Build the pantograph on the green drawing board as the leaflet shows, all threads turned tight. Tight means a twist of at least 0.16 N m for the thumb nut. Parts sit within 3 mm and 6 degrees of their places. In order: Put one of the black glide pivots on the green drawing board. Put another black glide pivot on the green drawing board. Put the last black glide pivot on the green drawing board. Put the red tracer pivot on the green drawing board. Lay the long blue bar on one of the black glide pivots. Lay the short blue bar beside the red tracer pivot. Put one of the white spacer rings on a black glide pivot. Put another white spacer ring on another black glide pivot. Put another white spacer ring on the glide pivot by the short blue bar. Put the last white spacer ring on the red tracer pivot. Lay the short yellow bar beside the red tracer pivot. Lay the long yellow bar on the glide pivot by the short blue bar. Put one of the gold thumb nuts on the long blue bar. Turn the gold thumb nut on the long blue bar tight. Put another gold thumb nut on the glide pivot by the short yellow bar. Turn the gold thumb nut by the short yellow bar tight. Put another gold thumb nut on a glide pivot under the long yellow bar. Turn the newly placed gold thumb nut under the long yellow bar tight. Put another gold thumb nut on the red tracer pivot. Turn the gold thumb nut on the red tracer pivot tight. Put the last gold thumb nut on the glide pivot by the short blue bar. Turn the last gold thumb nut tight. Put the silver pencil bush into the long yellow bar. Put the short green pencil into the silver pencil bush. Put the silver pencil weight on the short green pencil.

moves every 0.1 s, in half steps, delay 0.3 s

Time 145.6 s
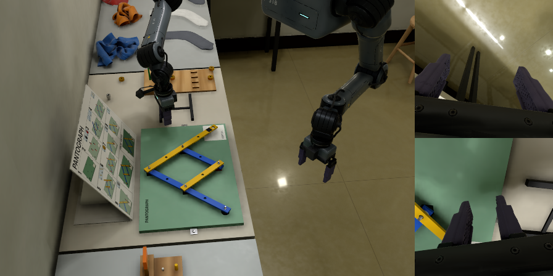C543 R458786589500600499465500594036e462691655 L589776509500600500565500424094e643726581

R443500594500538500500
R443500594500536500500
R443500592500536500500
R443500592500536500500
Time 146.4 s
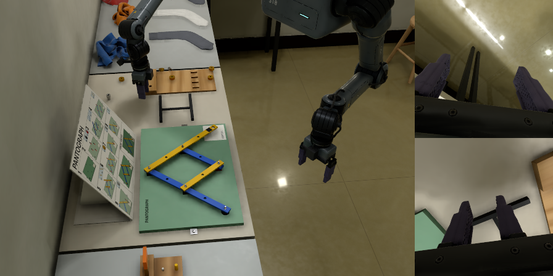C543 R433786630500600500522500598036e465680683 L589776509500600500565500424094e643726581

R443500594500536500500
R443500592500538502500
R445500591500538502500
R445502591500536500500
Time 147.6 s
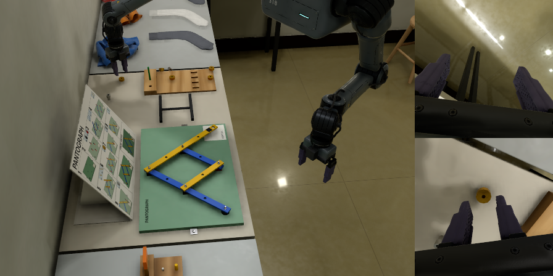C543 R402795680500600500579500561036e464684676 L589776509500600500565500424094e643727581

hold
hold
hold
hold
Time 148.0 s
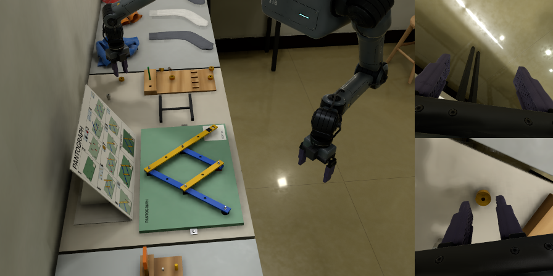C543 R401795680500600500579500561036e464685674 L589776509500600500566500424094e643727581

Re501512488
R500500500
Re500514482
hold
Re498510484
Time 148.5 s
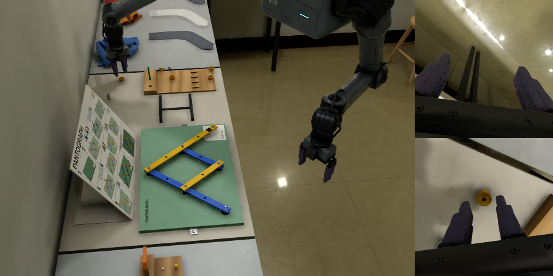C543 R401795680500600500579500561036e464686673 L589776509500600500566500424094e643726581

hold
hold
hold
Re505506507
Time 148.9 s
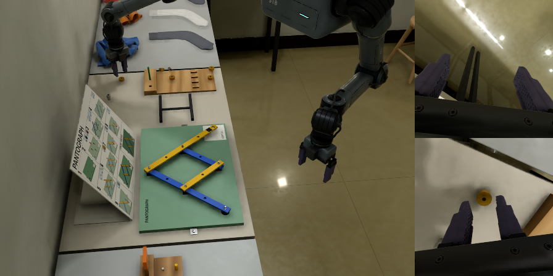C543 R401795680500600500579500561036e464688669 L589776509500600500565500424094e643726581

Re510510515
Re512512519
Re512512517
Re514514514
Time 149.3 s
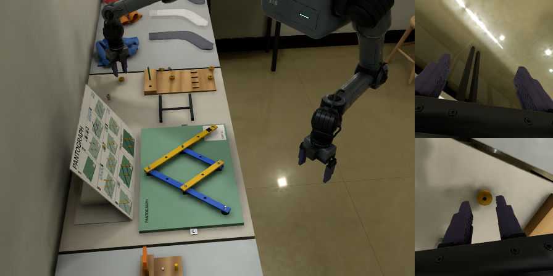C543 R401795680500600500579500561036e464689670 L589776509500600500565500424094e643726581

Re516516514
Re516518512
Re518520512
Re517522510
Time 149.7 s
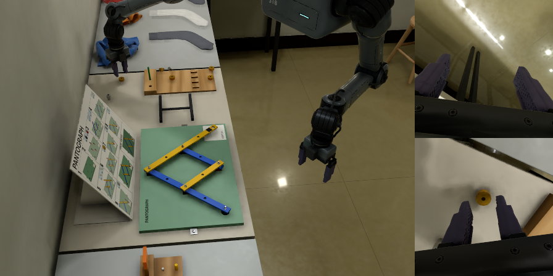C543 R401795680500600500579500561036e467692673 L589776509500600500565500424094e643726581

Re519524506
Re521524504
Re520526500
Re522530497
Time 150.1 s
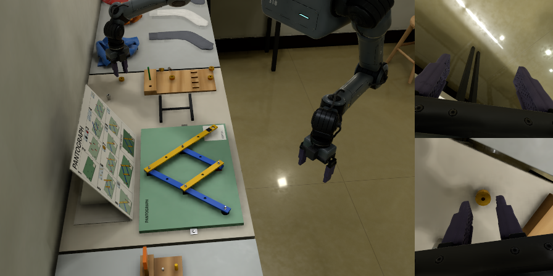C543 R401795680500600500579500561036e471696676 L589776509500600500566500424094e643727581

Re524530495
Re523530489
Re523530487
hold
